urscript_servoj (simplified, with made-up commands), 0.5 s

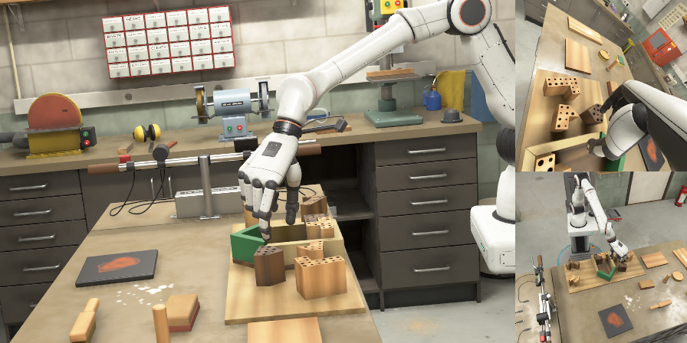R joints -18 20 96 17 47 -77, 636 266 126, 5 -11 -99, 47 88 -8, 45, tips 21 20 177, 21 112 178, 9 62 105, -14 57 94, -30 55 85. Torso joints 509. Base. Camera 432 1725 584, 16 -96 -22, -99 -14 -9
servoj([-0.3124, 0.3454, 1.6693, 0.2977, 0.8226, -1.3448])
rq_move(171)
set_thumb([0.021, 0.020, 0.177])
set_index([0.021, 0.112, 0.178])
set_middle([0.009, 0.062, 0.105])
set_ring([-0.014, 0.057, 0.094])
set_little([-0.030, 0.055, 0.085])
set_torso([0.509])
set_base([0.000, 0.000, 0.0000])

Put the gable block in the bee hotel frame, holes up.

servoj([-0.2727, 0.6175, 1.3160, 0.3492, 1.2384, -1.8274])
rq_move(170)
set_ring([-0.014, 0.058, 0.093])
set_little([-0.030, 0.055, 0.084])
